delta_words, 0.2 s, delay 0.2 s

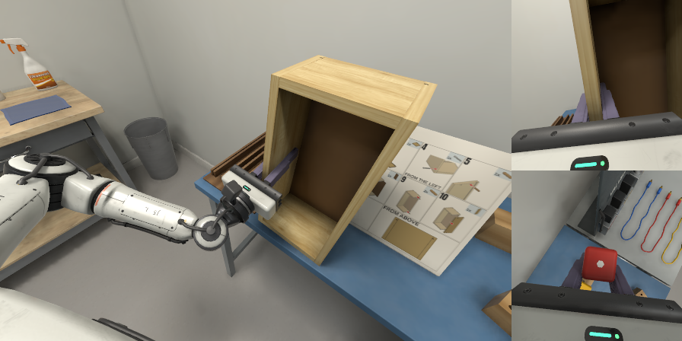R 734 259 224, 41 91 -11, -28 0 -96, 42. L 81 297 392, 64 -18 74, 76 6 -64, 16. Base. Camera 503, 0 68 74, 100 0 0

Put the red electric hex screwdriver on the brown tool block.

R right 6 down 24 near 1 cw 1 close 10 L left 12 down 9 away 9 tipnear 2 tipright 2 close 16 B500500500
